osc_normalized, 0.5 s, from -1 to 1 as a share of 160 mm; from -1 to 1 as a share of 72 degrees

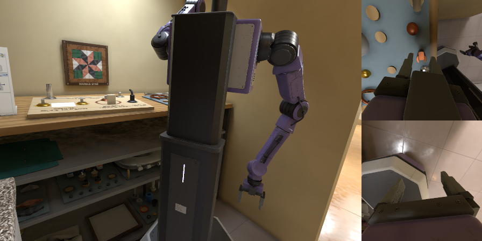R 199 -242 421, 0 0 -100, 0 -100 0, 94. L 541 151 952, 13 -12 -98, -65 -76 0, 44. Base. Camera -740 -228 1082, 88 39 -27, 43 -90 7

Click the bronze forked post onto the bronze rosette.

[0.000, 0.000, 0.000, 0.000, 0.000, 0.000, -1.00, -0.009, -0.011, -0.220, 0.000, 0.000, -0.007, 0.06, 0.000, 0.000, 0.000]
